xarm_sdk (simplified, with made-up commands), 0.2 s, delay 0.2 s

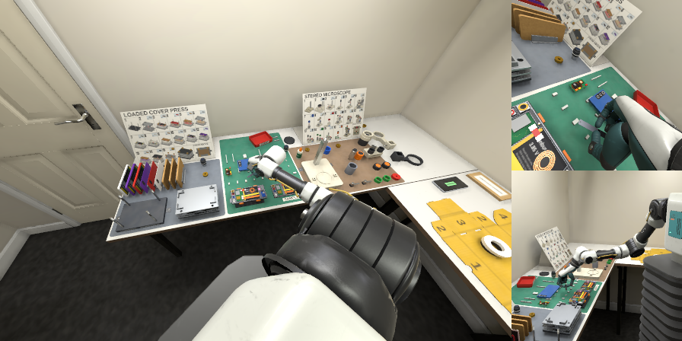R 435 -459 833, 2 9 -100, 97 -22 0, 0, tips 17 35 106, 19 56 108, 7 44 66, -10 41 59, -22 40 54. Base. Head -47 49. Camera 48 -62 1505, 45 -48 -76, -73 -69 0
arm.set_servo_cartesian([435.3, -458.7, 833.5, -180.0, -5.6, 77.1])
arm.set_gripper_position(0)
arm.move_thumb(17.4, 34.8, 105.9)
arm.move_index(18.6, 55.8, 107.5)
arm.move_middle(6.7, 43.5, 66.3)
arm.move_ring(-9.5, 40.8, 59.4)
arm.move_little(-21.6, 40.4, 53.6)
base.move(0.0, 0.0, 0.0)
head.move(-46.5, 48.7)

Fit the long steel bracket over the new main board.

arm.set_servo_cartesian([421.1, -408.5, 832.9, -180.0, -6.0, 106.4])
arm.move_thumb(17.6, 37.7, 104.6)
arm.move_index(18.9, 53.0, 106.1)
arm.move_middle(6.6, 43.5, 66.2)
arm.move_ring(-9.6, 40.9, 59.3)
arm.move_little(-21.4, 40.5, 53.5)
